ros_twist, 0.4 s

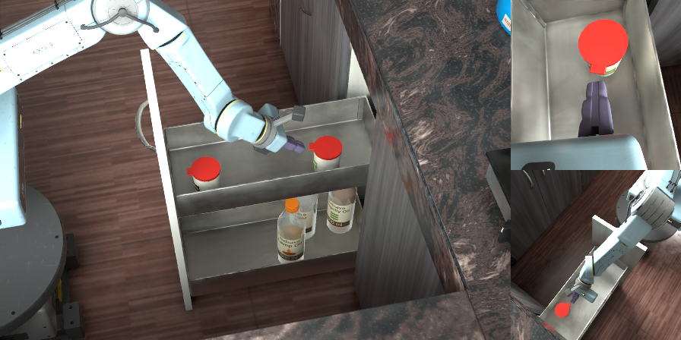R 756 -11 451, 75 -1 -66, 4 -100 5, 0. Camera 482 -1119 1869, 10 60 -80, 98 -19 -2

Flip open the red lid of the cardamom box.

twist: {linear: {x: 0.035, y: 0.000, z: -0.034}, angular: {x: 0.00, y: 0.00, z: 0.00}}
gripper: {position: 0.000}
